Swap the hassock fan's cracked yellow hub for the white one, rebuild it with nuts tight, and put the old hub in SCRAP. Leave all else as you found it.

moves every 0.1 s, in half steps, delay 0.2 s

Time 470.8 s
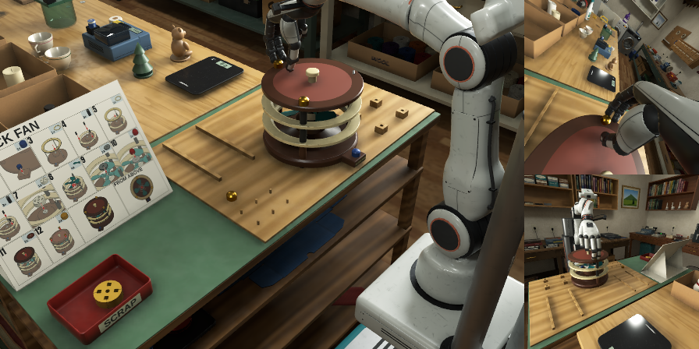C539 R512668581500600501452499588035t522539676i534598679m509592677r486557594l470555585e590611469

R457500492i501500500m500502501
R455498475i500501500
R456498473
R470498483t506507500
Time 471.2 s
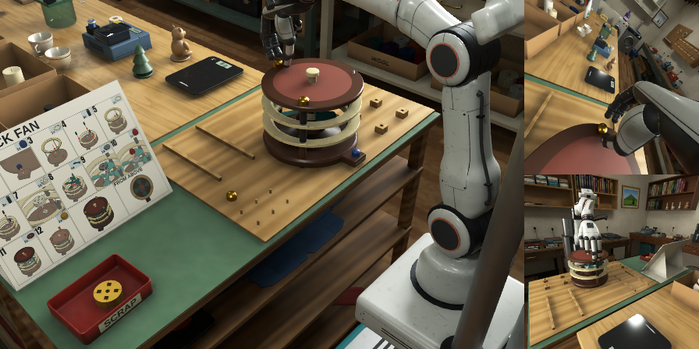C539 R505668584500600500452500588037t517534677i534593678m509593678r486557594l470555585e586613474

Rt503505500
Rt500501500
hold
R504498495
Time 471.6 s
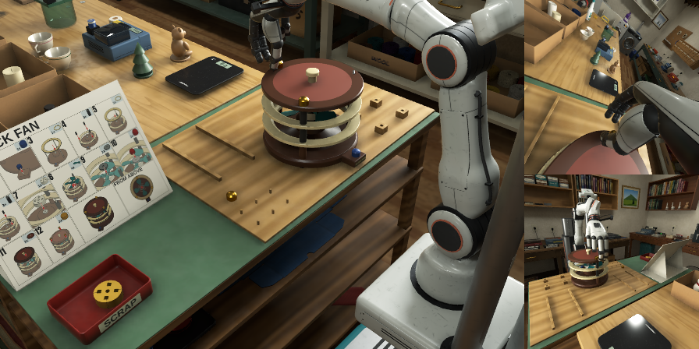C539 R499668581500600501452499588032t523540677i534593678m509593678r486557594l470555585e585613473

R516500473
R529498456
R540496476
R543498508498500499500
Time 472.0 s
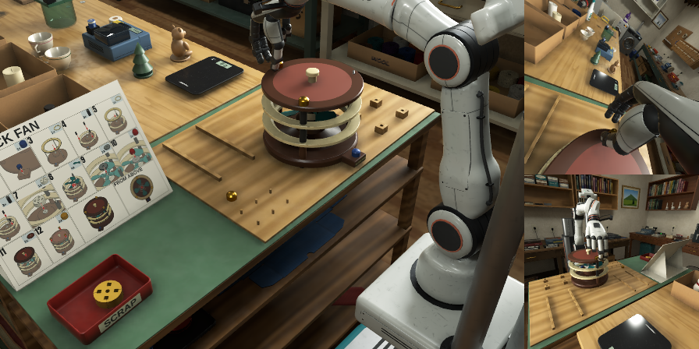C539 R502668577500600501452499588032t522540676i534593678m509593678r486557594l470555585e588612469

R551502525m499491497
R547500526m499490497
R522500538
R489500545i498491498m501500500
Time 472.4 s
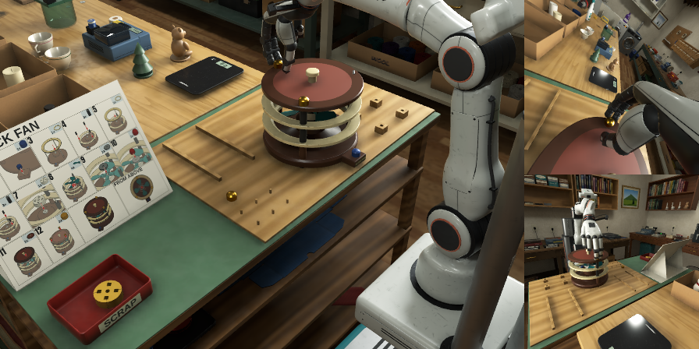C539 R510668579499600501452499587037t522540676i535601679m509594678r486557594l470555585e591611468

R464500523m501502500
R457498492i500499500m500502501
R455496475i500501500
R457498469
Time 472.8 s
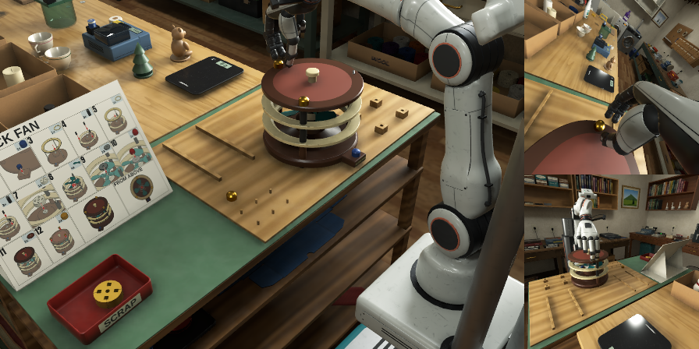C539 R507668585500600500452501588034t519538677i533592678m509593677r486557594l470555585e586613474

R483500460t505506500i500501500
R518500453
R540496476t500501500
R546496507t499500500
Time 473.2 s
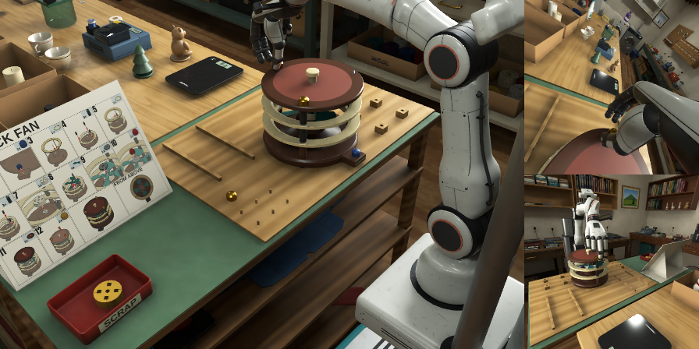C539 R501668577501600500452500588033t522539677i533593678m509594678r486557594l470555585e588612469

R552500523m499491497
R547498526t500499500m500490497
R522500540i499494499m500494498
R489500547i498491499m501500500
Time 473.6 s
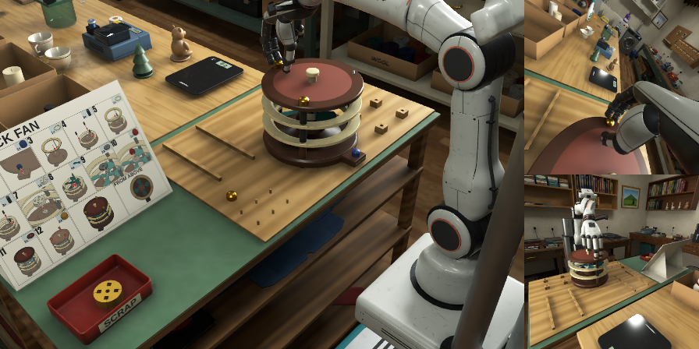C539 R510668579499600501452499587037t521540677i535601679m509594678r486557594l470555585e591611468

R467500522
R459500490i500499500m500502501
R455496475i500501500
R457498469t504504500
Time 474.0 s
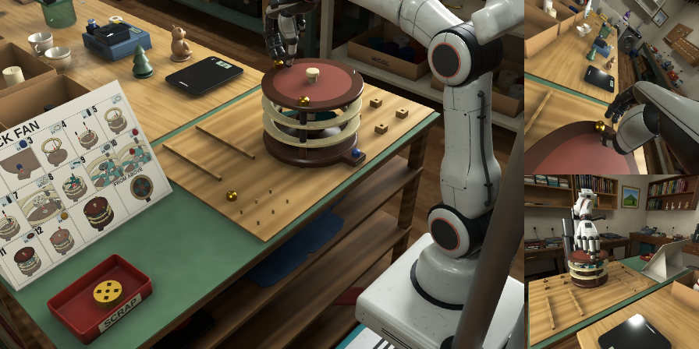C539 R507668585500600500452501588034t520538677i533592678m510593678r486557594l470555585e586613474

R483500458t505507499i500501500
R518500453
R540496476t500501500
R548496508t499499500
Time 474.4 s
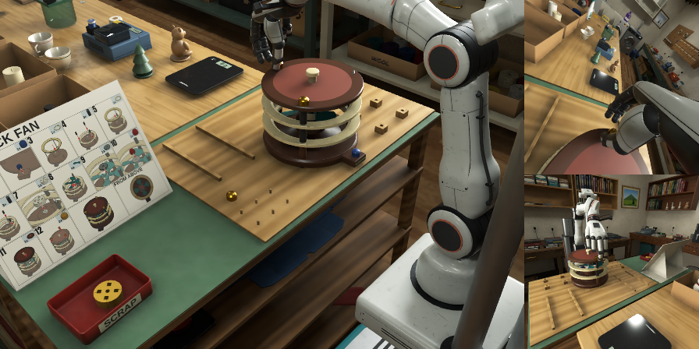C539 R501668578501600500452500588032t522540677i533593678m509593678r486557594l470555585e588612469

R552500523m499492497
R547498526m499490497
R522500538i499494499m500494498
R489502545i498491498m500499500
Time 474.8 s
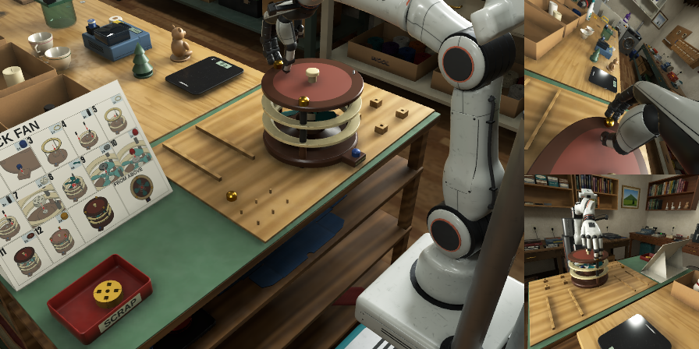C539 R510668579499600501452499587037t521540677i535601679m509594678r486557594l470555585e591611468

R466500523m500502500
R459498492i500499500
R455496475i500501500
R458498467t505503500
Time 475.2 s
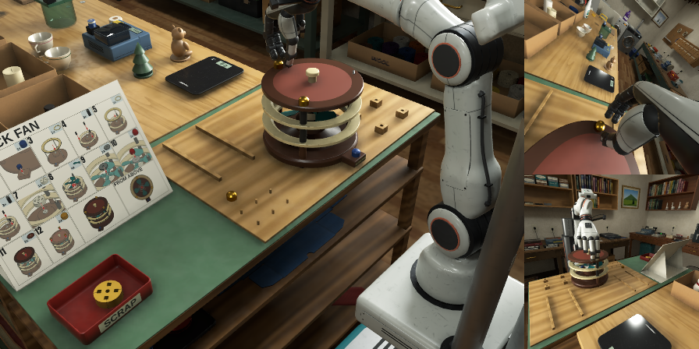C539 R507668585500600500452500588033t519538677i533592677m509593677r486557594l470555585e586613474

R483502458t508506499i500501500
R518500453t503503500
R538496478t500501500
R546498507t499500500m500499500
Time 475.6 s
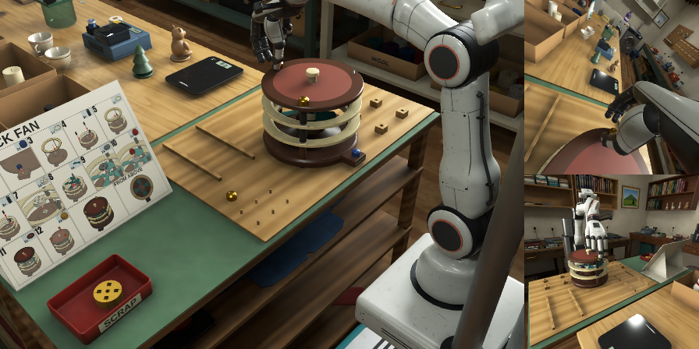C539 R501668577501600500452500588033t522540676i533593678m509594677r486557594l470555585e588612469

R553502524m499493498
R549500527t499499500m499489498
R523500542m500492498
R494504550i498491499m500499500
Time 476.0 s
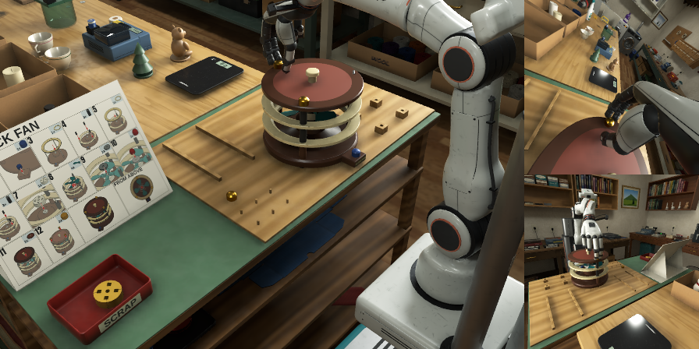C539 R509668578499600501451499587037t522540676i536600679m509595678r486557594l470555585e591611467

R466502523
R457498490i500499500m500503501
R456496473i500501500
R457498469t505503500
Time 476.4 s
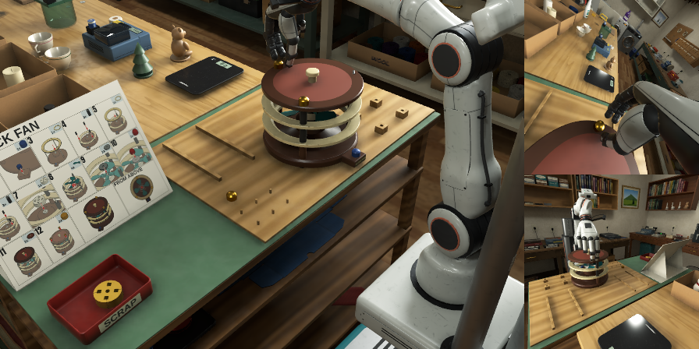C539 R507668585500600500452501588033t519538677i534592678m509592677r486557594l470555585e586613474

R484500460t506506499
R518500453t502504500
R540496476t500501500
R546496507
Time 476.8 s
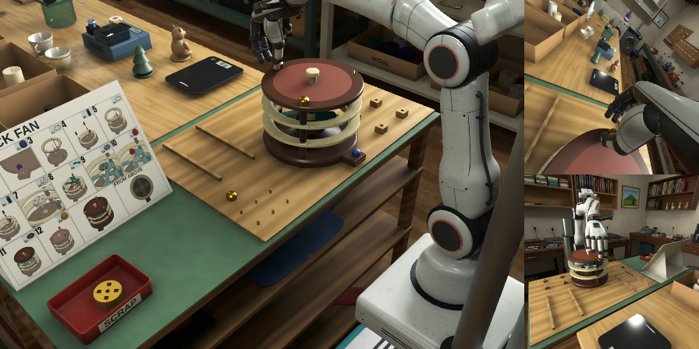C539 R501668578501600500452500588033t522539676i534594678m509594678r486557594l470555585e588612469

R553502524t499499500m499492498
R546498522m499490497
R508498515i498494499m499494498
R471500506i498490498m500499500
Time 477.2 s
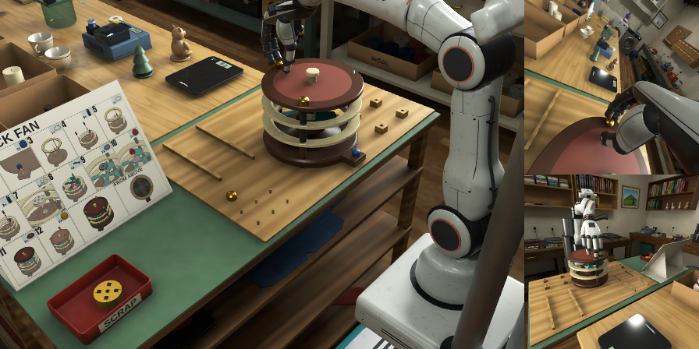C539 R510668579499600500451499587037t522540677i536602679m509595678r486557594l470555585e591611467

R469500499i499491498m500502500
R490498499
R500496500i500501500m500501500
hold
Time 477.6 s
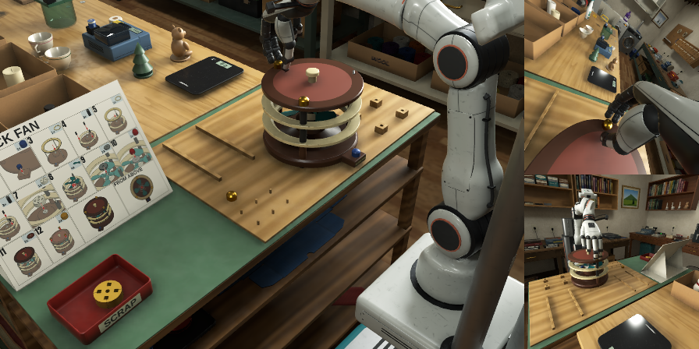C539 R507668580500600500452500588032t522539677i533591677m509593678r486557594l470555585e588612470

hold
R501500498
R501502498t500503500i500499500m500498500
Rt500509500i500493500m500492500
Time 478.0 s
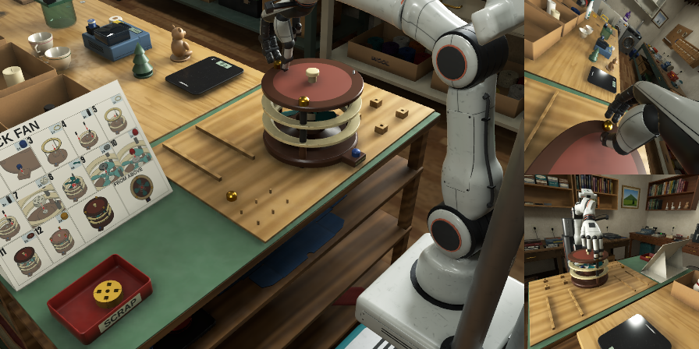C539 R506668580500600500452500588033t522539677i533593678m509593678r486557594l470555585e588612470

Rt500511500i500490500m500489500
Rt500502499i500501500m500499500
Rt501508497i499499499m500497498r500501497l500500498
Rt501516494i499495497m500494496r500500496l501500496
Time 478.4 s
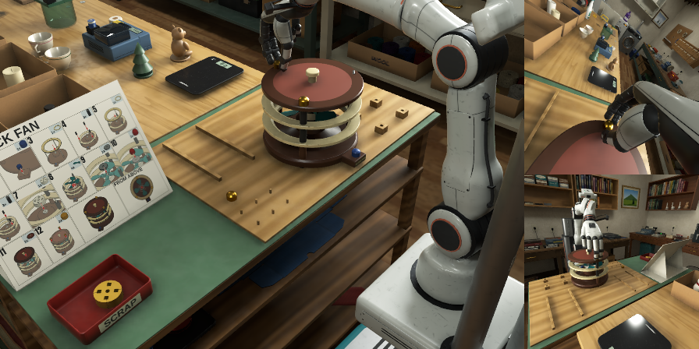C539 R506668580500600500452500588018t522547677i534586678m509587678r486557594l470555585e588612470

Rt501510497i500496499m500496498r500500496
Ri500497499m500496498r500500496l501501496
Rt501511497i499496499m500495498r500500496l501501496
Rt501514496i499494498m500493497r500501496
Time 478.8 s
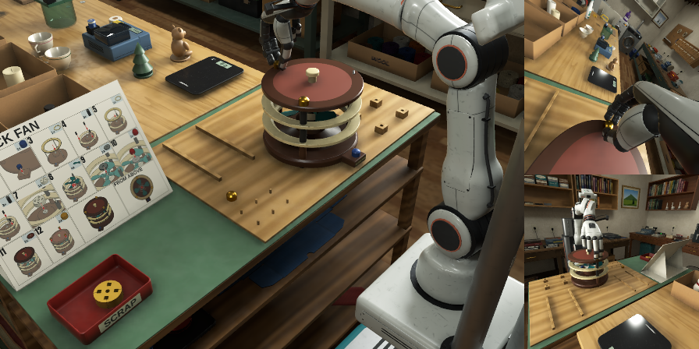C539 R506669580500600500452500588017t522549675i533587677m509587677r486557590l470555581e588612470

Rr500501496l500501497
Rt501516495i499493498m499492497r500501496l500501497
Rt501519494i499492498m499491496r499501496l500501497
Rt502521493i498491498m499490496r499501496l500501497
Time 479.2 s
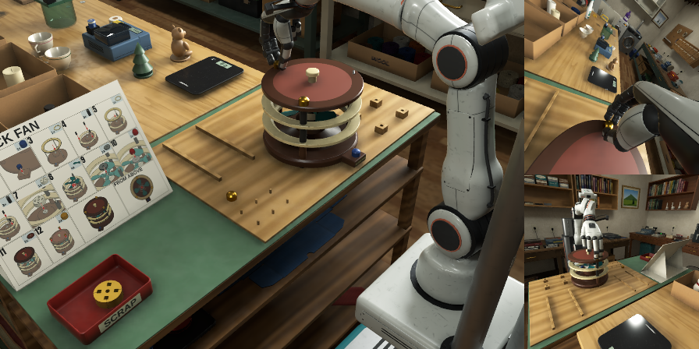C539 R506669580500600500452500588016t522549675i533587677m509587677r486558585l470557577e588612470

Rt502522492i498491497m500490496
R502498501500504500500t502523492i498490497m500489496r500502498l500501498
R502498501500518500500l500501499
R500498500500534500500r500502499
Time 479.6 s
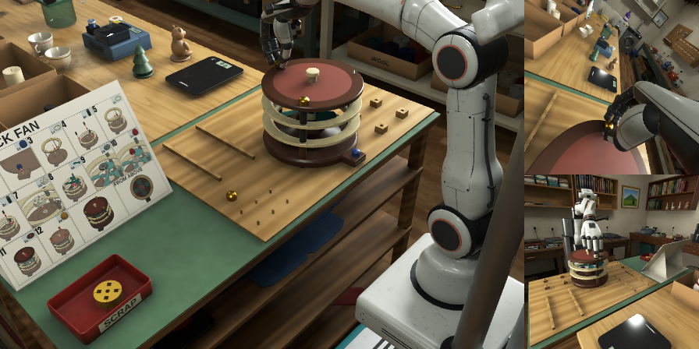C539 R506669580500600500452500588015t522550675i533586677m508586677r486558581l469558573e588612470

R500498500502542501500
R500498500502542501500
R502498501500542500500
R502498501500540500500
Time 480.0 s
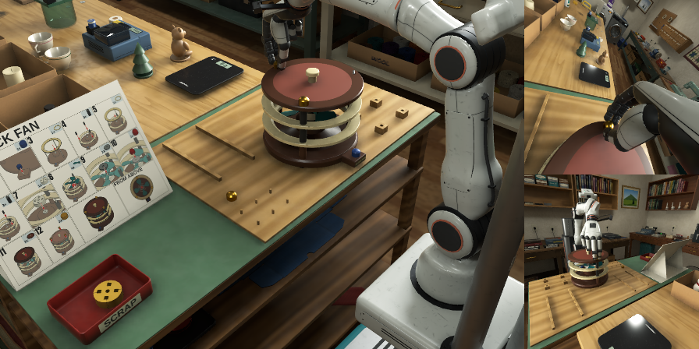C539 R506669580499600500476500597014t519550675i533585677m509587678r486560580l469559572e586612470

R502498501501526498500t507523492m499487494r499501499
hold
hold
Rt509523492
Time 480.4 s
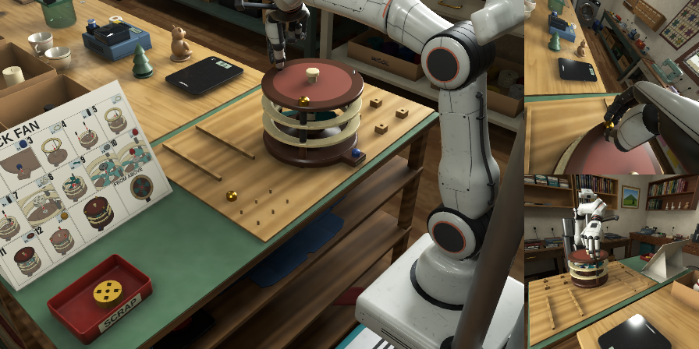C539 R506669580499600501499499600014t518550675i533584677m509587678r486561580l469559572e583613472

R504498499500504500500
R502498499500518500500
R502498499500530500500
R502498499500526500500
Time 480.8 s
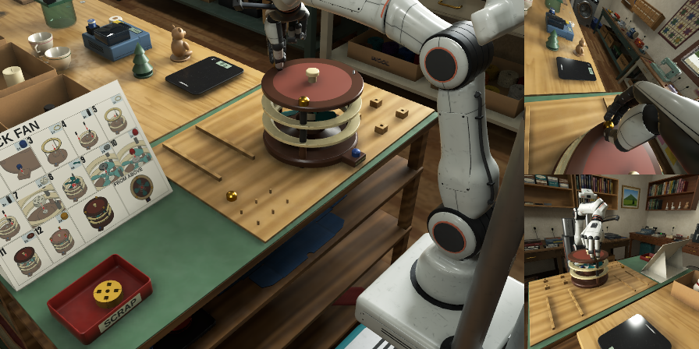C539 R506669580500600500501500600014t519550675i533585677m508587677r485561579l469559572e582613473

R502498499500518500500
R502498499498514499500t510523492i498491497
R502498499498514499500
R502498499501514498500
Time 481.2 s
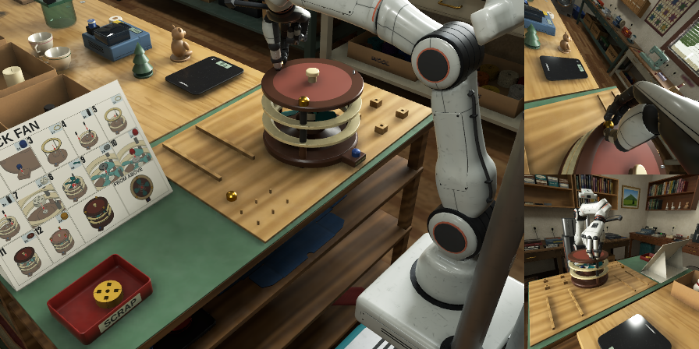C539 R506669580499600501518500598014t519551675i534585677m508587677r485561579l469559572e579614475

R502498499500514500500
hold
R502498499500504500500
hold
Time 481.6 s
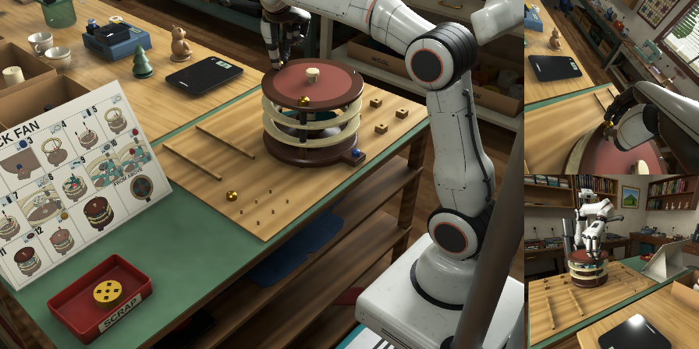C539 R505669580499600500527500596014t519551675i534585677m508587677r485561579l469559572e577615476

R502498499500500500500
Rt510522492i497490496
hold
hold
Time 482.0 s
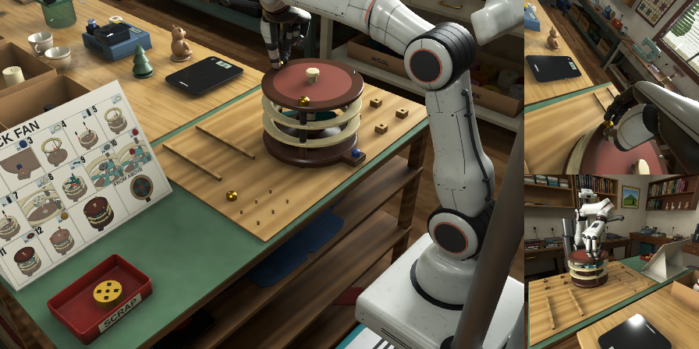C539 R505669580500600500527500596014t519551675i534585677m508587677r485561579l469559572e577615476

hold
Rt506511497i499495499m500493498
Rt500499500i500499500m500499500
Ri500501500m500501500
Rt500498500i500502500m500501500
Rt501498500i500502500m500502500
Rt501498500i500502500m500502500
Rt501492500i499507500m500507499r500498505l501498503
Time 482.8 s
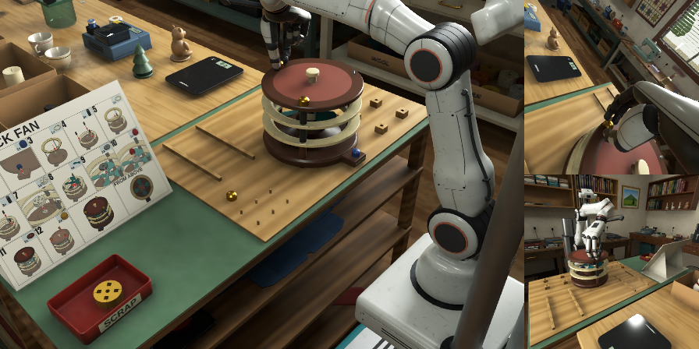C539 R506668580499600500527500596019t519548675i534588677m508589678r485561579l469559572e577615476

Rt501492501i499509500m500505500l501497505
Rt501493501m501504500r500498510l501497508
Rt501496501i500501501r500499507l501499504
Rr500500505l501500502
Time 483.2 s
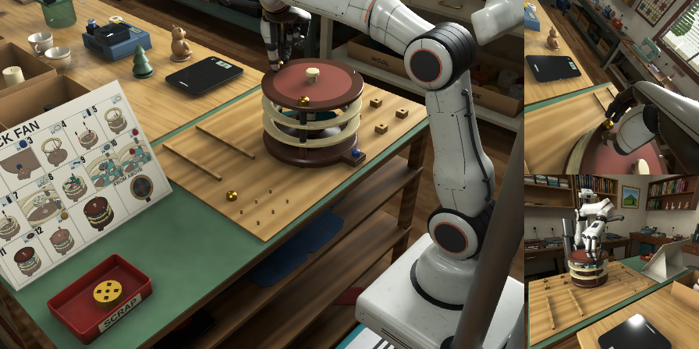C539 R506669580500600500527500596034t520540676i533597677m508595678r485558585l469556577e577615476

Rr500500503l501500502
Rr500500503
R502496499l500500502
R502482499r500499502l500500503
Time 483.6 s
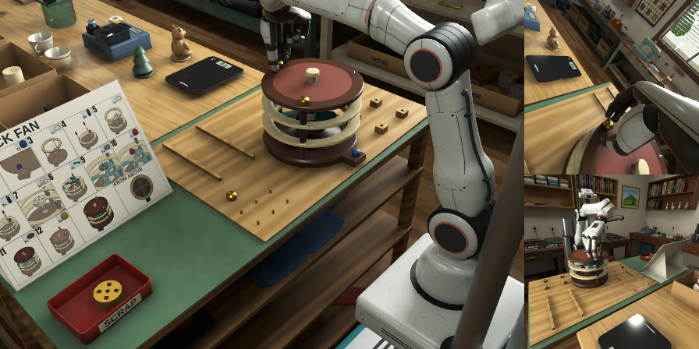C539 R506669580500600500527500596036t521538677i533595678m509595678r486558591l470556581e577615476

R502458499r500499502
R499440489
R493432475500498500500
R484442447500494500500
